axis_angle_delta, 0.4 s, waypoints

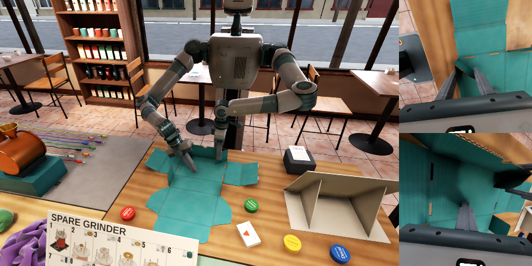R 620 -127 16, 1 48 -88, 0 88 48, 0. L 528 -12 60, 0 0 -100, 100 -3 0, 49. Base. Camera 1375 62 756, -81 -17 -56, -20 98 -1

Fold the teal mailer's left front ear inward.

right position: -0.2 0.1 -1.2; rotation: -0.60 0.80 0.07 0.7; gripper: 0.0
left position: 1.4 -0.1 0.4; rotation: 0.69 0.54 0.48 0.1; gripper: 7.6
base: 0.0 0.0 0.0
